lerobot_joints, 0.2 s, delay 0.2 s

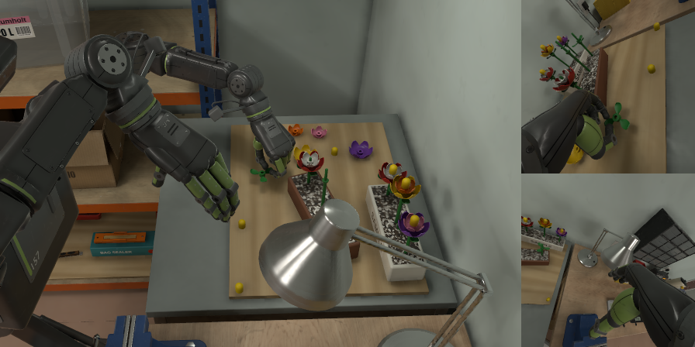R joints 146 20 -95 91 -74 100 -98, 401 -50 396, 0 0 -100, 97 -25 0, 96, tips 15 -12 123, 21 106 124, 4 106 125, -13 107 122, -28 104 102. L joints 66 78 -65 100 100 -58 -25, 467 363 39, -1 0 -100, -75 67 1, 3, tips 18 -33 106, 19 -58 108, 6 -44 67, -10 -41 60, -21 -41 54. Torso joints 379. Base. Camera 567 -610 998, -9 71 -70, 99 12 0
{"right_j1.pos": 146.4, "right_j2.pos": 20.3, "right_j3.pos": -94.8, "right_j4.pos": 91.2, "right_j5.pos": -74.1, "right_j6.pos": 99.8, "right_j7.pos": -97.9, "right_grip.pos": 100, "right_thumb_x.pos": 15.0, "right_thumb_y.pos": -12.0, "right_thumb_z.pos": 123.1, "right_index_x.pos": 21.1, "right_index_y.pos": 105.6, "right_index_z.pos": 124.2, "right_middle_x.pos": 3.9, "right_middle_y.pos": 106.3, "right_middle_z.pos": 125.3, "right_ring_x.pos": -12.5, "right_ring_y.pos": 106.7, "right_ring_z.pos": 121.6, "right_little_x.pos": -28.2, "right_little_y.pos": 104.4, "right_little_z.pos": 102.2, "left_j1.pos": 65.5, "left_j2.pos": 78.3, "left_j3.pos": -65.4, "left_j4.pos": 100.1, "left_j5.pos": 100.3, "left_j6.pos": -57.6, "left_j7.pos": -25.2, "left_grip.pos": 3, "left_thumb_x.pos": 18.0, "left_thumb_y.pos": -33.3, "left_thumb_z.pos": 106.5, "left_index_x.pos": 18.8, "left_index_y.pos": -58.0, "left_index_z.pos": 107.6, "left_middle_x.pos": 6.4, "left_middle_y.pos": -43.8, "left_middle_z.pos": 67.0, "left_ring_x.pos": -9.8, "left_ring_y.pos": -41.5, "left_ring_z.pos": 59.9, "left_little_x.pos": -21.1, "left_little_y.pos": -40.7, "left_little_z.pos": 54.0, "t1.pos": 378.6, "forward.pos": 0.0, "left.pos": 0.0, "turn_left.pos": 0.0}

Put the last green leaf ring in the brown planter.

{"right_j1.pos": 146.3, "right_j2.pos": 20.3, "right_j3.pos": -94.8, "right_j4.pos": 91.2, "right_j5.pos": -74.1, "right_j6.pos": 99.8, "right_j7.pos": -98.0, "right_grip.pos": 100, "right_thumb_x.pos": 14.9, "right_thumb_y.pos": -12.0, "right_thumb_z.pos": 123.1, "right_index_x.pos": 21.1, "right_index_y.pos": 105.6, "right_index_z.pos": 124.3, "right_middle_x.pos": 3.9, "right_middle_y.pos": 106.3, "right_middle_z.pos": 125.3, "right_ring_x.pos": -12.6, "right_ring_y.pos": 106.7, "right_ring_z.pos": 121.6, "right_little_x.pos": -28.2, "right_little_y.pos": 104.3, "right_little_z.pos": 102.2, "left_j1.pos": 75.4, "left_j2.pos": 73.3, "left_j3.pos": -59.8, "left_j4.pos": 99.1, "left_j5.pos": 95.9, "left_j6.pos": -70.8, "left_j7.pos": -15.3, "left_grip.pos": 0, "left_thumb_x.pos": 18.3, "left_thumb_y.pos": -36.8, "left_thumb_z.pos": 104.7, "left_index_x.pos": 19.2, "left_index_y.pos": -54.8, "left_index_z.pos": 106.4, "left_middle_x.pos": 6.4, "left_middle_y.pos": -43.7, "left_middle_z.pos": 67.2, "left_ring_x.pos": -9.9, "left_ring_y.pos": -41.5, "left_ring_z.pos": 59.1, "left_little_x.pos": -20.7, "left_little_y.pos": -40.7, "left_little_z.pos": 54.1, "t1.pos": 378.7, "forward.pos": 0.0, "left.pos": 0.1, "turn_left.pos": 0.0}
